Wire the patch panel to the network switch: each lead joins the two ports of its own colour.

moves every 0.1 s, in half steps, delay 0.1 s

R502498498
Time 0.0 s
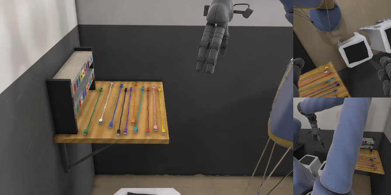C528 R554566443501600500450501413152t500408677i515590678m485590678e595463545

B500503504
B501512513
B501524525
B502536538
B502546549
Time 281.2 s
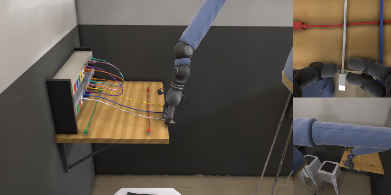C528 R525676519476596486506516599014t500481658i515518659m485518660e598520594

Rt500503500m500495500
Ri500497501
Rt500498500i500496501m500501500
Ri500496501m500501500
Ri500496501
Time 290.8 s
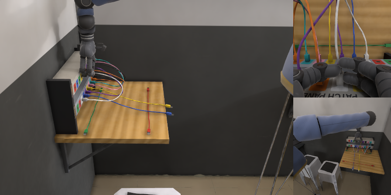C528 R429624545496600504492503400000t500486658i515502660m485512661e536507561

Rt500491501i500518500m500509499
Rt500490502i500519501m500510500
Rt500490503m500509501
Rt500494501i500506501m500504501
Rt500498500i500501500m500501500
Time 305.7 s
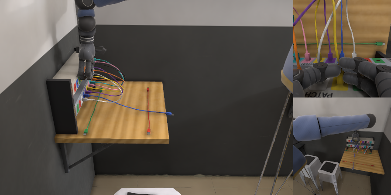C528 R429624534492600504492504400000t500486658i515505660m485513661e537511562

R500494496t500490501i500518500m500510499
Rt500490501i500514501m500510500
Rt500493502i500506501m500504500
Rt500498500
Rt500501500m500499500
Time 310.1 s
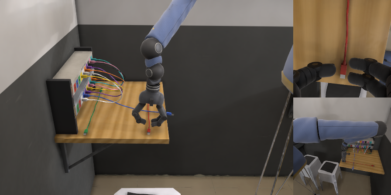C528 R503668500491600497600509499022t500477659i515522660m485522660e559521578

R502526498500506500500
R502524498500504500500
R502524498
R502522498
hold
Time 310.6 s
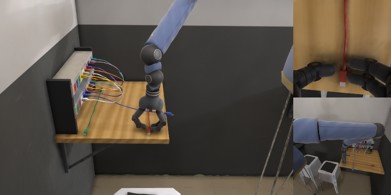C528 R502676500491600498600508496022t500477659i515521660m485522660e557525576

hold
R502500500t500504500i500496501m500496501
hold
Rt500504500i500496501m500496500
Rt500504500i500496501m500495500
Ri500496501m500495500
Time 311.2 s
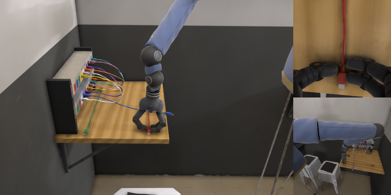C528 R503676500492600498600508496014t500481659i515517659m485518660e557525576

Rt500503500i500496501
Rt500499500i500496501m500501501
Ri500496500m500501500
R502500498i500496500
R502500498i500496500
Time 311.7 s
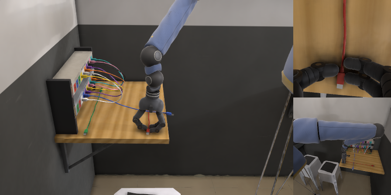C528 R503676500491600497600508496009t500482659i515511660m485515660e557525576

Ri500496501
Ri500496501
Ri500496501
Ri500496501
Rt500504498i500499499m500499500
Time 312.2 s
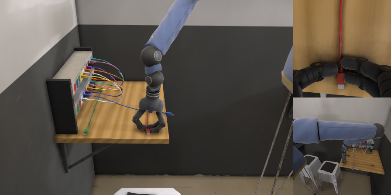C528 R503676500491600498600508496007t500481659i515506660m485515659e557525576

Rt500507497i500498498m500496499
Rt500509496i500497497m500495498
Rm500495498
hold
Rm500494498
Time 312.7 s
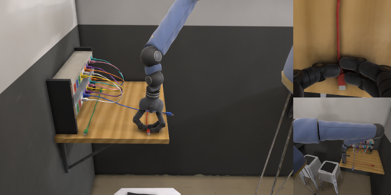C528 R503676500491600497600508496002t500485658i515504659m485515659e557525576

Ri500496498
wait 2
R501480496e498488500
R501458492
R502436480t500506497
R502420468t500504498i500498499m500496498
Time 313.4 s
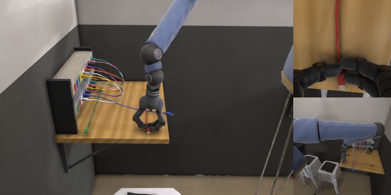C528 R502671499491600497600509496002t500485658i515504659m485515660e558521577

R501404456t500505498i500497499m500495498
R500392448e485458496
R497378446500504500500t500506497i500496498m500494498e483446494
R494366448500508500500e485444496
R491356457499512506500e500440502
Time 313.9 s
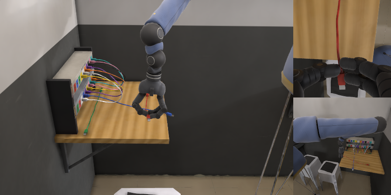C528 R502643488490599497599510494001t500485658i515504659m485515660e555509576

R488352467495518511500t500507497e520440512
R480348482492524517500i500496498e543444525
R471352495489528522500e558454529
R469356512486532520500m500493497e575462539
R471366526484536518500e583474540
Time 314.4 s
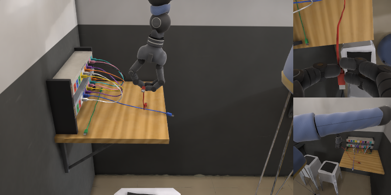C528 R496605483475597494594523473001t500486658i515504659m485515660e566495582

R472382538482538514500e587480538
R479400545481540508500
R484416554478544505500
R489430562478548503500
R496444565480550500500
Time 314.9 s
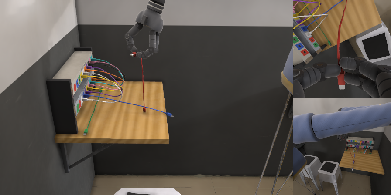C528 R490578496463592489574522437001t500486658i515504659m485515660e588493591

R503454560480550498500
R513462543479550496500
R523464525479550496500
R535464510481550494500
R544462499481548494500
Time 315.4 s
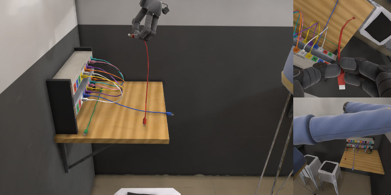C528 R493567508460591489537505407001t500486658i515504659m485515660e601495594

R554466495483544496500
R560474499483540496500
R565486508485536494500
R566498516487532496500
R560514527489528495500
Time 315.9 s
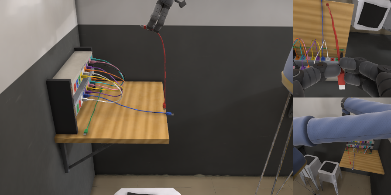C528 R508561510460591490500489401001t500486658i515504659m485515660e613499597

R547524537492522497500t500506497m500494497
R523532540494514497500t500504498i500498499m500495498
R500538534498508496500t500503498m500496498
R469546524
R445552513502500498500
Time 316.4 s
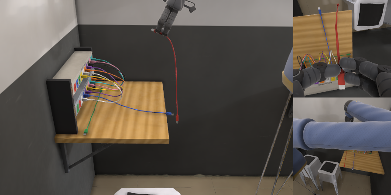C528 R514570519461592490485483403001t500485659i515504660m485515660e623505598

R422556502503496496500t500504498i500497499m500495498
R405560494505494493500t500505498e410472489
R390566487505494493500t500506497i500496498m500494498e383468480
R377566487507494493500m500493497e370468472
R373568485507494491500t500507496i500495497
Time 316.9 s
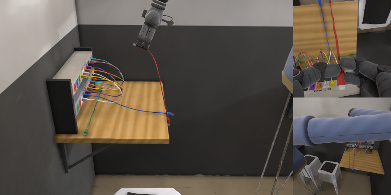C528 R489587519468594491488487402001t500485659i515504660m485515661e595497593

R370566488507494489500
R372568488507494489500
R376572489508494487500
R388580492510494485500e355508421
R402590492510494485500e365514414
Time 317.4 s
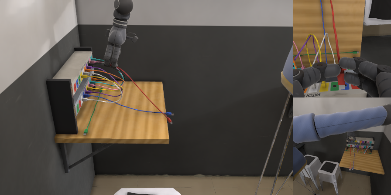C528 R455607517481598496492494401001t500485659i515504660m485514661e556496576

R418596490508494485500
R437598492508494485500
R451590492507494489500
R465586492505494493500
R479570494e459538459
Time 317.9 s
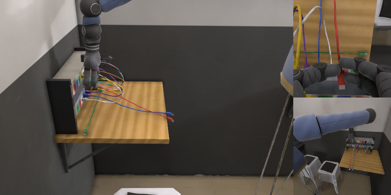C528 R437634516495600501497501400001t500485659i515503660m485514661e531506556

R491554495502496502500
R500544496500496502500
R501538494500496502500t500506497i500496498
R500528496t500504498i500498499m500495498
R500518496m500496498
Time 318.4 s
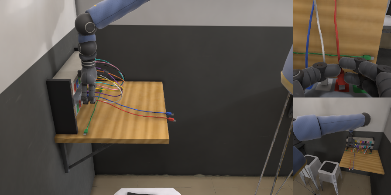C528 R434648515496600502500502400001t500485659i515504660m485514661e527512552

R502506498
R504500498
hold
hold
R502496498
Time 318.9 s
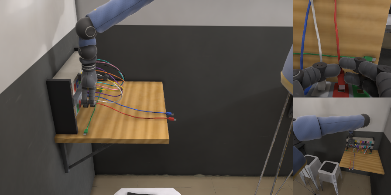C528 R434650515495600502500502400001t500485659i515504660m485514661e527513552

hold
R500496498
R498498498498500500500
R496498499
R496498500
R496496499
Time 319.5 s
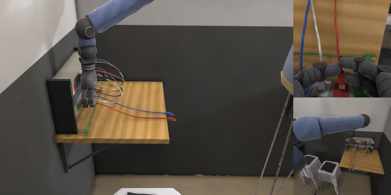C528 R433650516495600501500501400001t500485659i515504660m485515661e527513552

R498496498500502500500
R498496498500508500500
R497498494500514500500
R495496491500516500500
R493496489500514500500m500495498
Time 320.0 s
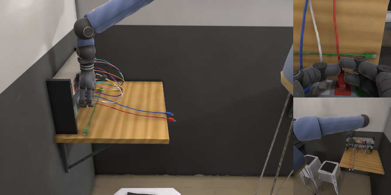C528 R432650515496600501493500400001t500485659i515504660m485515661e526514551

R493496491500510500500t500505498
Rt500505497i500497498m500494497
Rt500506497i500496498
Rt500507496i500496497m500493497
Ri500495497
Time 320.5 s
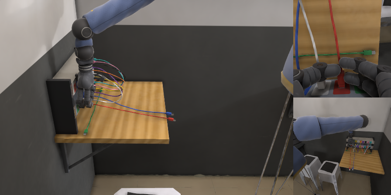C528 R431650514496600501487500401001t500486659i515504660m485514661e525515550

R498494498500498502500t500511494i500492495m500490495
R494494497502494502500t500517490i500487492m500485492
R488496497502490502500t500519488i500486491m500483491
R484496498500490504500
R476496499499492508500i500485490
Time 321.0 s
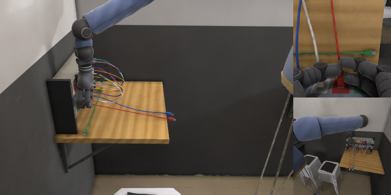C528 R430651514495600502493501400000t500487659i515503660m485513661e525515550

R468498498499494510500e495502493
R463496496501500510500m500483490
R463496494501506508500
R471496491498510502500
R479494491498514496500
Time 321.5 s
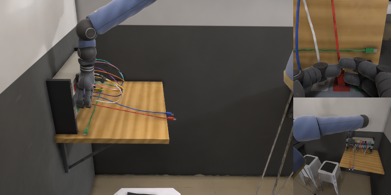C528 R429651515490599502491501400000t500486658i515503660m485514661e526515550

R487494490499510494500
R493494493499496494500
R498494496500490496500t500517489i500488491m500484491
R501492496500492496500
R501492496
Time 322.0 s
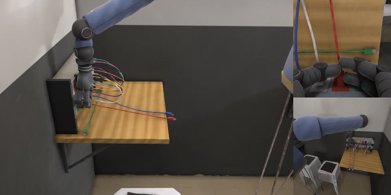C528 R429650514495600502492501400000t500486658i515503660m485513660e524515549

Ri500487491
Rt500518489
Rt500518488i500486491m500484491
Rt500519488i500486490
R501494496500498500500i500485490
R502496498504494500500
R498496498506494501500m500483490
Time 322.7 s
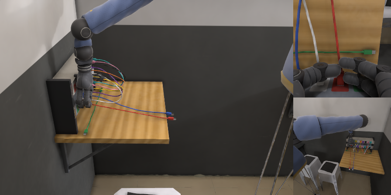C528 R430650514495600502493502400000t500487659i515503660m485513661e524514549

R492498497504496503500t500517489i500486491m500485492
R484498498501498508500t500519487i500485489m500483490
R472500499499500510500
R468500498499502510500
R467498496501506508500i500485490
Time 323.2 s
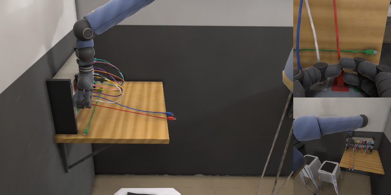C528 R429651515490599504494504400000t500487658i515503660m485513661e525515549

R471498495500508502500
R481496496500506496500
R489496495499502494500
R496496497499498494500
R500496496500498496500
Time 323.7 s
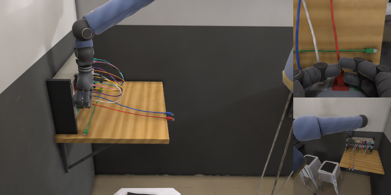C528 R429650514493600505491504400000t500486659i515503660m485513661e524515548

R501496496500498496500e493494489
R503496496e493498491
hold
hold
hold
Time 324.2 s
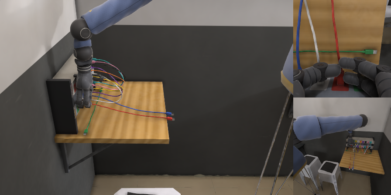C528 R429650514495600504492504400000t500486659i515503660m485513661e523514548

R500496496
R498496496m500483490
R496496497t500513491i500493494m500489493
Rt500500497i500507498m500500497
R498496496t500492500i500517500m500508499
Rt500490501i500519501m500509500
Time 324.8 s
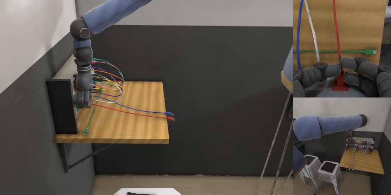C528 R429650514495600504492504400004t500485657i515509658m485515659e523514547

Rt500489502m500509501
Rt500492502i500506501m500504501
Rt500496501i500501500m500501500
hold
Rt500499500
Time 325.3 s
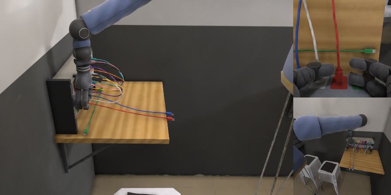C528 R429650514495600504492504400025t500475659i515522660m485522660e523514547

hold
hold
Rt500500501
R502496498t500495501i500505500m500504500
R508480497t500488501i500510500m500509500
R518462496498496498500t500487501m500509500
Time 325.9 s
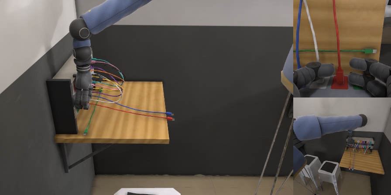C528 R429649514495600505492504400032t500471659i515526660m485525660e523513548

R539444489498484496500t500494500
R558440481497468494500t500500499
R563456468495446495500t500503500
R561482458497426492500t500502500
R547506456499416492500e489480491
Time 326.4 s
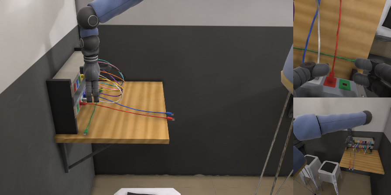C528 R442638508498600501530501405043t500466659i515532660m485532660e530505555

R531522458500416496500e483486480
R515538456500420500500
R505554455500436504500
R477558462499486510500
R458568473500536514500
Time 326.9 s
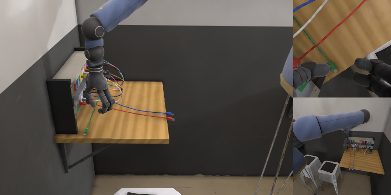C528 R444650497496600500576503435043t500466659i515532660m485532660e524507550

R458568485500552514500
R465562490501542512500e480556470
R479552494501526508500e482542472
R487538496501512506500
R498524498
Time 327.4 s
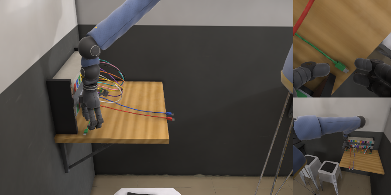C528 R436666495489599503553508416043t500466659i515532660m485532660e520519543

R500504500500502502500
hold
hold
hold
hold
R500508498
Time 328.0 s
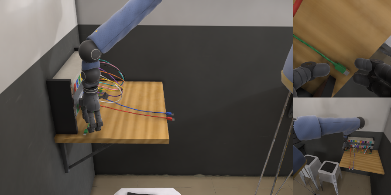C528 R435667495488599503553509415043t500466659i515532660m485532660e520520543

R496520499
R494526497
R490524497
R488522497
R490520497
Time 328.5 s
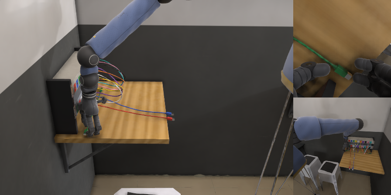C528 R432674495489599503553509415043t500466659i515532660m485532660e518524539

R496510499
hold
hold
Rt500505500i500497502m500496500
Rt500506500i500496501m500495500
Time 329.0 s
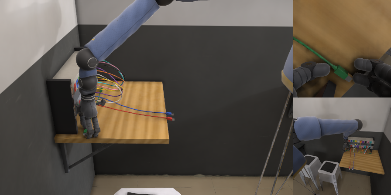C528 R432675495489599503553508415041t500467659i515531659m485531660e517526538

Rm500495500
Rt500504500i500496501m500495500
Ri500496501m500495500
Rt500502500i500496501m500495500
Rt500503500i500496501m500495500
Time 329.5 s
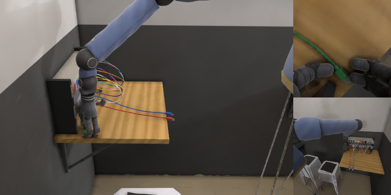C528 R432675495489599503553508415029t500473659i515525659m485524660e517526538

Rt500503500i500496501m500495500
Rt500504500i500496501m500495500
Rt500504500i500496501m500495500
Rt500504500i500496501m500495500
Rt500499500i500496501m500500499
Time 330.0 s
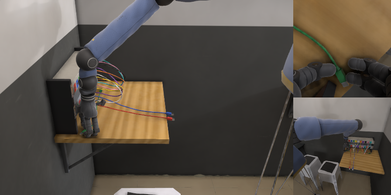C528 R432675495489599503553509415017t500478659i515519659m485517661e517526538

Ri500496501
Rt500498499i500496500
Ri500496500m500501500
Ri500496501
R502498498i500496501
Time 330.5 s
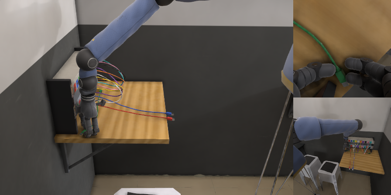C528 R432676495489599503553509415016t500476658i515513659m485518660e517526538

Ri500496501
Ri500496500
Ri500496500
Ri500496500
Ri500496501
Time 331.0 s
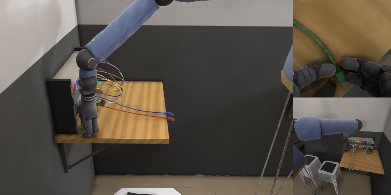C528 R432676495489599503553509415013t500476658i515507659m485518660e517526538

Ri500496501
Rt500504500i500501500m500499500
Rt500507498i500499499m500497499
Rt500509497i500498498m500494498
Rt500506498m500496499
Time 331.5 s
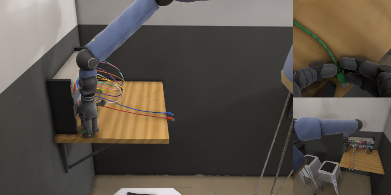C528 R432676495488599503553509415007t500481658i515504659m485517659e517526538

Rt500502500i500499500
Rt500501501i500499501m500498500
Rt500502500i500499500
Ri500498500m500497500
R502494498t500503499i500498499m500496499
